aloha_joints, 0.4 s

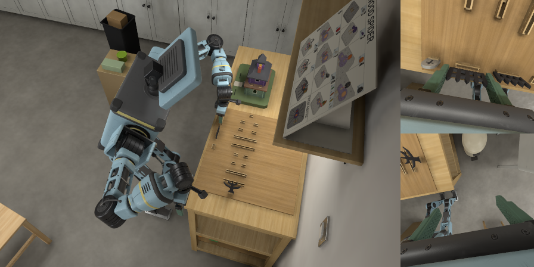R joints 170 77 -113 110 -66 115 -144, 358 -430 384, 1 1 -100, 0 -100 -1, 110. L joints 104 60 -99 129 74 -79 69, 373 248 61, 1 0 -100, -4 -100 0, 71. Torso joints 435. Base. Camera 562 -924 1634, -15 54 -83, 97 25 -1
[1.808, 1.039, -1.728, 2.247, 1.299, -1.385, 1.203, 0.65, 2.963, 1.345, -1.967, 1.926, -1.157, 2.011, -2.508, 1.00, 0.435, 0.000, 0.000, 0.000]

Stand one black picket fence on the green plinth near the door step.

[1.901, 1.202, -1.668, 2.336, 1.424, -1.462, 1.106, 0.56, 2.965, 1.344, -1.965, 1.925, -1.155, 2.013, -2.507, 1.00, 0.434, 0.000, 0.000, 0.000]
